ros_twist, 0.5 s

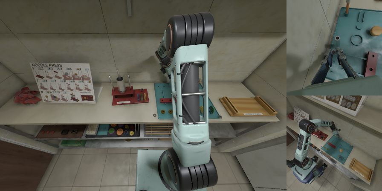R 636 -89 106, 25 -43 -87, -87 -50 0, 16. Base. Camera -2 136 616, 65 1 -76, 2 -100 0

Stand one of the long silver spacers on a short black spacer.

twist: {linear: {x: 0.000, y: 0.008, z: 0.040}, angular: {x: 0.00, y: 0.00, z: 0.00}}
gripper: {position: 0.010}
cmd_vel: {linear: {x: 0.000, y: 0.000}, angular: {z: 0.000}}
